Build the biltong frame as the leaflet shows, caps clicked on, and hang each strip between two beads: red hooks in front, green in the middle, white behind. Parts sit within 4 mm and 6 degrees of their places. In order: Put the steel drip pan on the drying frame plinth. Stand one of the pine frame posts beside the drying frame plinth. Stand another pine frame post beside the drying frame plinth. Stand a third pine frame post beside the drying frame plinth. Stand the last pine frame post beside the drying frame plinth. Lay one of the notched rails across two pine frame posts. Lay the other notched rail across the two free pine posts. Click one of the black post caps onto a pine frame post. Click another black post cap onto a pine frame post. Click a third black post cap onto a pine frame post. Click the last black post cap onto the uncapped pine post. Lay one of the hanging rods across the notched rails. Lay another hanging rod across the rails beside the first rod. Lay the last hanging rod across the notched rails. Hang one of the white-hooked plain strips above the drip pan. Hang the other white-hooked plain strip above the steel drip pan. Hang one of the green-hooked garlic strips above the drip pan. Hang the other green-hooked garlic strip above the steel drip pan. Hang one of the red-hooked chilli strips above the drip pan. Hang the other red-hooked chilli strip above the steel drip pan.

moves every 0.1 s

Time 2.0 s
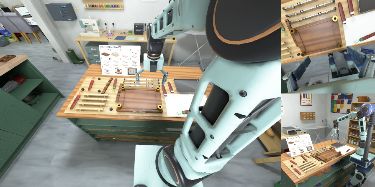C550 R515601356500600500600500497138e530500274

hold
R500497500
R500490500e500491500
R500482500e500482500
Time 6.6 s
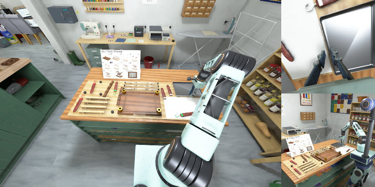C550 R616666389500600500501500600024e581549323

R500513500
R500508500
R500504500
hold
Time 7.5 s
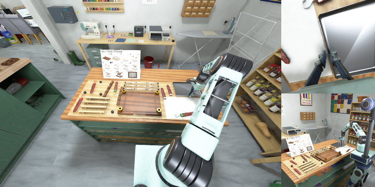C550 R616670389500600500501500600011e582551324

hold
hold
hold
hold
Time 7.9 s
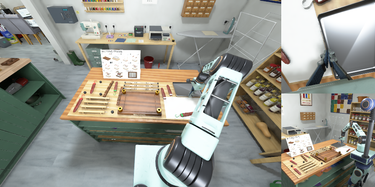C550 R616670389500600500501500600002e582551324

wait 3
R500496500
R499493499
R493487497500500500500
R486482494
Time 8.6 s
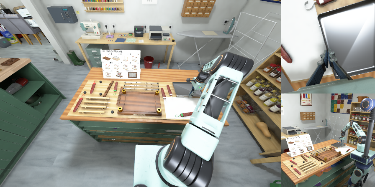C550 R614668388500600499501501600002e581549323

R475476490
R466475485
R457476481
R452479478
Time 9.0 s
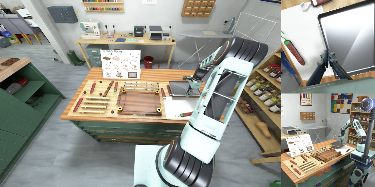C550 R600658382501600500501500600002e573534318

R449480477500501501500
R449482477
R448484477
R448487477e470476483
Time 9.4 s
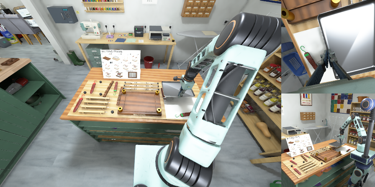C550 R578650371500600500502500600002e560520309

R447488477
R446490478
R447491478500501500500
R447493480
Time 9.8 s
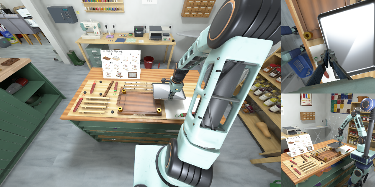C550 R554646361501600500503500600002e547512302

R445494480
R445496481
R444498482
R445499483
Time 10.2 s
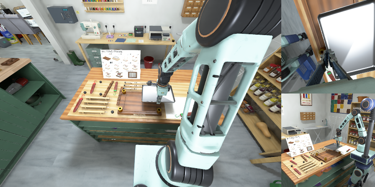C550 R530644353501600500503500600002e537508296

R445502484
R448505486
R455508488
R464510490
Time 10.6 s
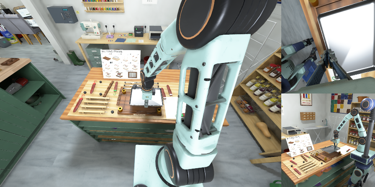C550 R508647346501600499503501600002e529508296

R475511494
R484510497
R491507498
R496504499
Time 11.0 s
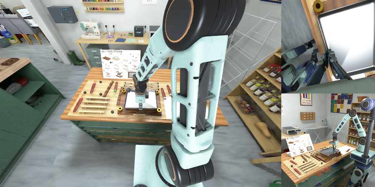C550 R499652344500600499503501600002e524510300

R499502500
hold
hold
hold
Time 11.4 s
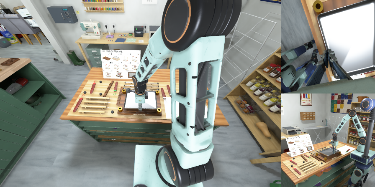C550 R499652344500600499503501600002e524511300

R501499500502500500500
hold
hold
hold
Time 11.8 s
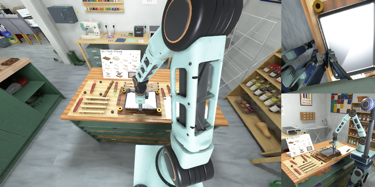C550 R499652344500600500503500600002e524510300

R498501501500500500500
R497504502499500500500
R497509503498500500500
R497512503498500500500
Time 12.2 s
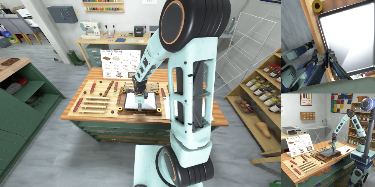C550 R498655345500600496503504600002e523512303

R498512503
R499511502502500500500
R500507503504500500500
R500504503504500500500
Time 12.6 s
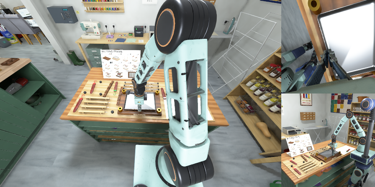C550 R497660346500600498503502600002e522515307

R500504502503500500500
R501504501
R501503500
R500501499
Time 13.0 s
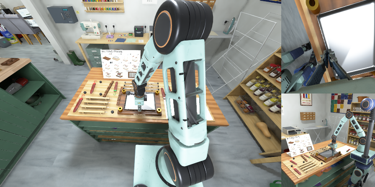C550 R497662346500600500503500600002e521516308

hold
hold
hold
R501500500
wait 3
R500500500500500500514
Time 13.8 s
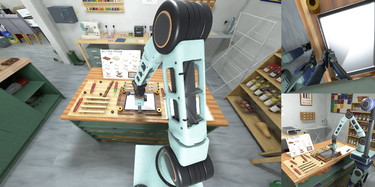C550 R497662346500600500503500600002e521516308

R501500500500500500510
hold
hold
hold
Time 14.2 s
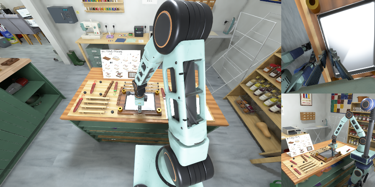C550 R498662346500600500503500600016e521516308

hold
R499498500
R499494500
R499489500500501500500
R497484501499504500500
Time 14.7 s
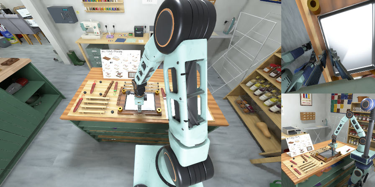C550 R497659346500600500503500600016e521515306

R491483505496509499504
R483484509494515498500
R473488513493522498506
R463493516492527497500
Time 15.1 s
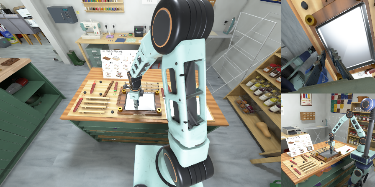C550 R490652350501600492526507596024e518515307

R456497518492529496503
R452498520493531496500
R449499519494531496503
R447500519495531495500
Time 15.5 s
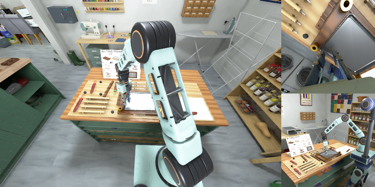C550 R469651358501598480567514573030e505527315

R444502519496531495500
R443503519497531496500
R443505519498532496500
R445506519498532496500
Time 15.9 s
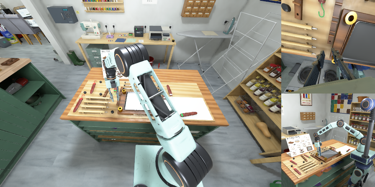C550 R444652366498597474594511533030e491543321

R449507518498532496500
R454507517499532496500
R459507516500532497500
R464507515500532498500
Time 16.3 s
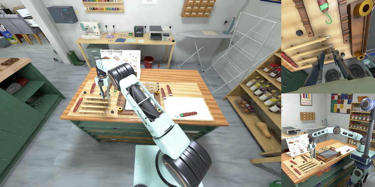C550 R424655372492596473599504485030e481564324

R470506514499533498500
R475506513499533499500
R480505511500532500500
R483504509500532500500
